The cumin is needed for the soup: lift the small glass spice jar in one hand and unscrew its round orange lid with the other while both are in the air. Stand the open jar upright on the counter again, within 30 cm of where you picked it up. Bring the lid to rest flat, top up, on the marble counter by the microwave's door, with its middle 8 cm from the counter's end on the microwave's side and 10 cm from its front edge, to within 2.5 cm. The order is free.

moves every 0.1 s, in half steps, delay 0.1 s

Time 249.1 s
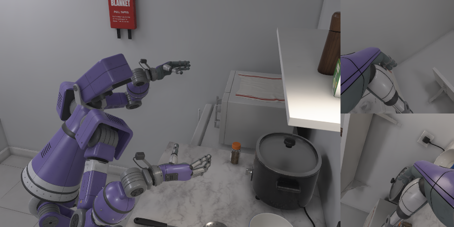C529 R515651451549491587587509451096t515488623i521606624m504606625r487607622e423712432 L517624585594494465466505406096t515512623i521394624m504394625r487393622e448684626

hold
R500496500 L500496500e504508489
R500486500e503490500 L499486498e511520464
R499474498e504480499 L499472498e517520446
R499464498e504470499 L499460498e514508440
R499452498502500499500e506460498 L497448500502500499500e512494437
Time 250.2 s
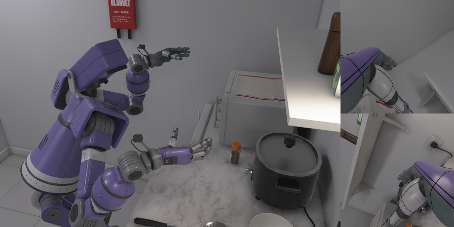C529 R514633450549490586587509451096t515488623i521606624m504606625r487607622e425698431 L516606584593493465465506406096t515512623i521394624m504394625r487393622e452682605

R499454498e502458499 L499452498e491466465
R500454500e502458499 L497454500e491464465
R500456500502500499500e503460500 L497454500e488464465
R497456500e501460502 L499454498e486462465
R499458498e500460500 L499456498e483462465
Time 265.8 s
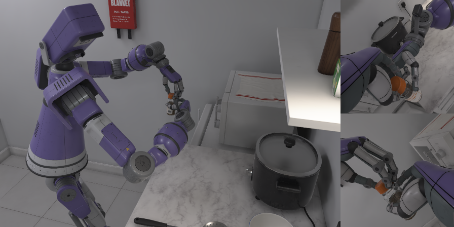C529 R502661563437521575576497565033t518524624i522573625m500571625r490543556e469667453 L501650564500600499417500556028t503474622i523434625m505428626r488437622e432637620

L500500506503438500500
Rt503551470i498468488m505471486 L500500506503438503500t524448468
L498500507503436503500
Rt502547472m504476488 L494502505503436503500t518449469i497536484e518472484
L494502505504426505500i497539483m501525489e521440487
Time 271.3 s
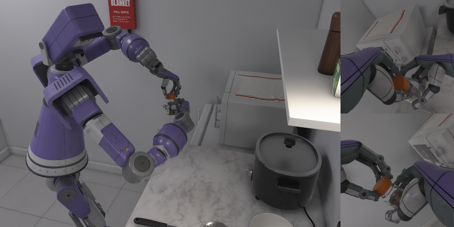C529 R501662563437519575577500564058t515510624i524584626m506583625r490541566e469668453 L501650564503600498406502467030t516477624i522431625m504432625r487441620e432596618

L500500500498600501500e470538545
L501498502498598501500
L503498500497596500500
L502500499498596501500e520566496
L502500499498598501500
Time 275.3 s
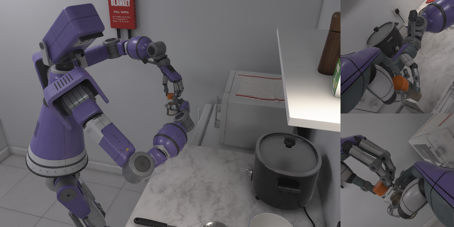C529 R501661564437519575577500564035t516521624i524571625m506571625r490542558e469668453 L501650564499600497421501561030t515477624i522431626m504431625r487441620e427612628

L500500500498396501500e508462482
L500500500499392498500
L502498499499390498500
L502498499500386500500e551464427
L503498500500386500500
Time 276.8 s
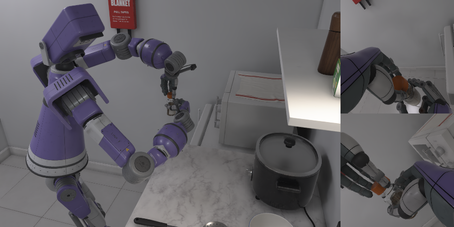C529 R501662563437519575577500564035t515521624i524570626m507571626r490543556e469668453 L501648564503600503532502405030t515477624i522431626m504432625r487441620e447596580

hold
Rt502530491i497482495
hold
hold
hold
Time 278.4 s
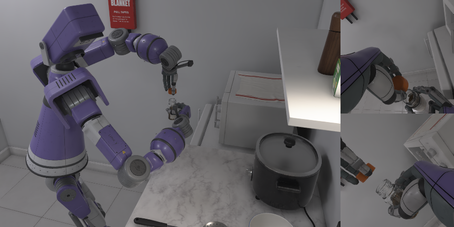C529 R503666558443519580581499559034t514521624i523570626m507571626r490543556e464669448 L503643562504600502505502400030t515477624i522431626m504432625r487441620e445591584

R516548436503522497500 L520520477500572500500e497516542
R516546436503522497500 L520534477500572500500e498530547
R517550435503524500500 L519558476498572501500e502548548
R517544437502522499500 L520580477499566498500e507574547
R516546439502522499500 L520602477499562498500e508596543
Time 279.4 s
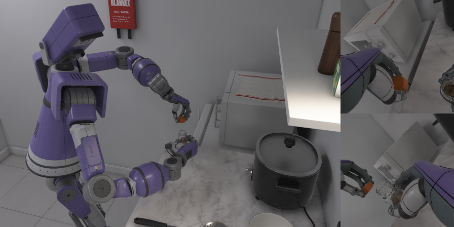C529 R514690525479516596597494522034t513521624i523570626m507571626r490543556e435678438 L513677550504600498411502454030t515477624i522431626m504432625r487441620e445618602

R513550460502510499500 L517618483500540500500e496566495
R511546470502506499500 L516614481499536498500e497564487
R507540478500504500500 L514604485499530498500
R505530485 L514584488500522500500e493560480
R502524490 L511564491500512500500e491556481
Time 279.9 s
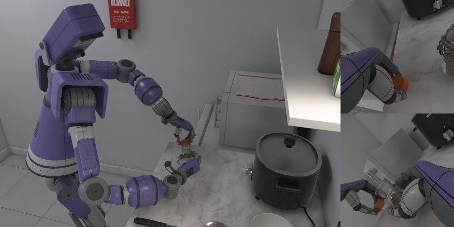C529 R517703515487515598599493514034t513521624i523570626m507571626r490543556e430684444 L517707546502600496401502488030t515477624i522431626m504432625r487441620e445634600

R502516493 L506544492499506498500e491544487
R500514494 L505530496499504498500e493532492
Le496516495
R500506497
hold
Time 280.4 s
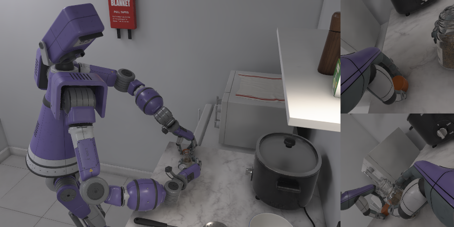C529 R517706513488515598599493513034t514521624i524570626m507571626r490543556e430685446 L518717544502600496400502496030t515477624i522431626m504432625r487441620e443644596

hold
hold
hold
hold
hold
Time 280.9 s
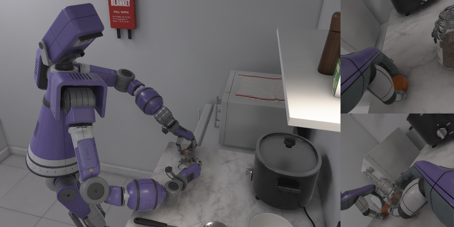C529 R517707513488514598599493513034t515521624i524570626m507571626r490543556e430685446 L518717544502600496400502496030t515477624i522431626m504432625r487441620e443644596

hold
R502500499500500500500 L502500499500500500500
hold
hold
hold
R500502500
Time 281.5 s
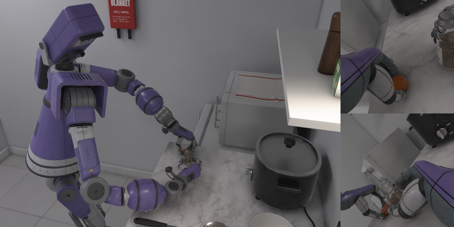C529 R518707513488514598599493513034t515521624i524570626m507571626r490543556e430685446 L518717544502600496400502496030t515477624i522431626m504432625r487441620e443644596

R500500500
hold
hold
hold
Rt502522495i499487497m499488496 Lt502480495i498514496m501506498
Rt500506499i500496499m500496499 Lt500494499i499504499m501502500
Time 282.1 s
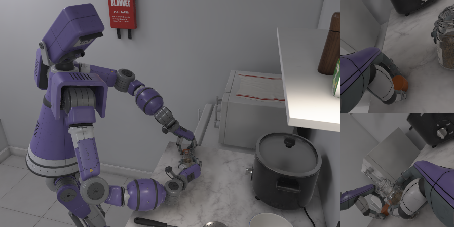C529 R517706513488515598599493513034t515521624i524570626m507571626r490543556e430685446 L518717544502600496400502496030t515477624i522431626m504432625r487441620e443644596

Rt500499500i500501500m500501500 Lt500501500i500499500m500499500r500499500
Rt500499500i499502500m500502500 Lt500501500i500499500m500499500r500498500
Rt500499500i499502500m500502500 Lt500501500i500498500m500498500r500497500
Rt500499500i500502500m500502500 Lt500502500i500498500m500498500r500497500
Rt500495500i500507500m500506500r500499502 Lt500506500i500494500m500494500r500491501
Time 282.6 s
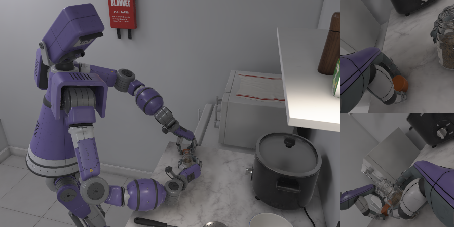C529 R518706513488515598599493513040t515518624i523573626m507573626r490543556e430685446 L518717544502600496400502496035t515479625i521429626m504430626r487439620e443644596

Rt500491499i500512499m500510499r500498506 Lt500512499i500489499m500489499r500485501
Rt500493500i500510499r500497507 Lt500512500i500492500m500491500r500484501
Ri500505500r500498506 Lt500506500r500488501
Rm499502500r500499504 Lt500499500
Ri500499500m499500500r500500503
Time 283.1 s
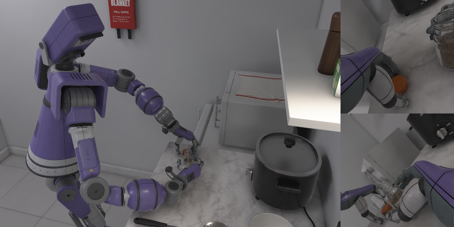C529 R518706513488514598599493513059t515510624i524584625m507583625r490540563e430685446 L518717544502600496400502496057t515491624i522418626m503419625r487421621e443644596

R500500497t500497500i500502500m499503500 L500498500t500501500i499497500m501497500r500496500
R501500483t500494500i500505500m500506500 L498486501t500505500i499494500m501494500r500493500e497504508
R503498463498500501500 L497472503502500499500e493506514
R505490445 L494454502502500496500
R507478435496500501500 L494438500502500490500
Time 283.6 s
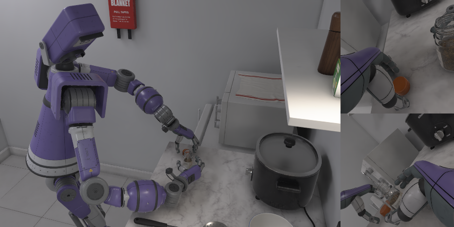C529 R518706510488515598599493513068t515505624i524588626m506588625r490540566e430684444 L518714544502600496400502495064t515493624i521413626m504414626r487413622e442645598

R509466434490500501500 L496428501503498485500
R507458438484500503500 L497430500504500480500
R507446447480500504500 L497430500505500475500e497474524
R506444455477500504500 L499436498505500472500e497478521
R504450468480500504500 L499446498503500476500
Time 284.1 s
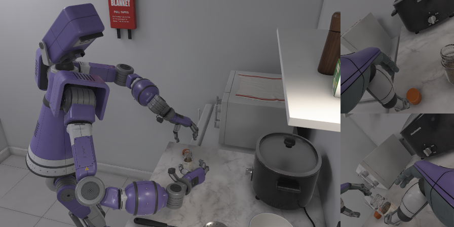C529 R520697494488525596599497514070t515504624i524589626m506589625r490540566e430674432 L518696544518598499402518495066t515494624i521413626m504413626r487412622e441639605

R503464479484500503500 L499462498501500483500
R504480489 L500480500
R502494496
L502500499502500499500
hold
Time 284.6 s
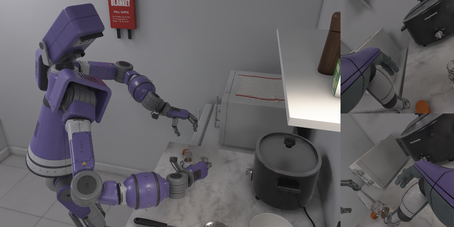C529 R521690488487536593599500514070t515504624i524589626m506589625r490540566e431663423 L518688544530595500405530496066t515494624i521413626m504413626r487412622e441637607

hold
hold
hold
hold
hold
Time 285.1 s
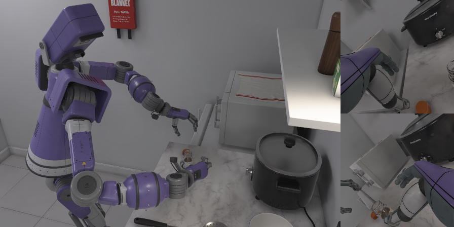C529 R521690488487535593599500514070t515504624i524589626m506589625r490540566e431663424 L518687544531595501405531496066t515494624i521413626m504413626r487412622e441637607

hold
hold
hold
hold
hold
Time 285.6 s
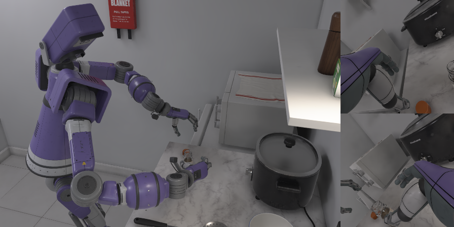C529 R521690488487535593599500514070t515504624i524589626m506589625r490540566e431664424 L518687544531595501405531496066t515494624i521413626m504413626r487412622e441637607

done
